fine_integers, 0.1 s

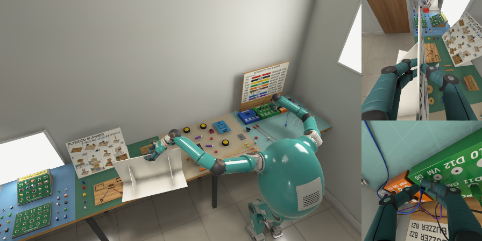R 647 -425 887, 30 -40 -86, 56 81 -18, 8, tips 0 -13 144, 12 6 143, -12 18 147. L 287 850 1217, 15 77 -62, 98 -18 2, 0, tips 0 5 145, 12 -11 145, -12 -7 145. Base. Camera -685 892 2305, 72 -21 -66, -35 -93 -8
64722,-42501,88651,7402,25837,-4364,811,0,-1319,14443,1151,589,14315,-1151,1816,14675,28740,84963,121676,-18521,-15529,-9198,0,0,519,14454,1152,-1050,14545,-1151,-654,14524,0,0,0

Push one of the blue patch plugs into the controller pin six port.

63513,-41099,90962,7631,25173,-3148,1605,0,-1663,14517,1151,1589,14615,-1151,1716,14675,28726,84925,121712,-18522,-15522,-9190,0,0,-2072,12759,1152,1163,13411,-1151,2061,12811,0,9,0
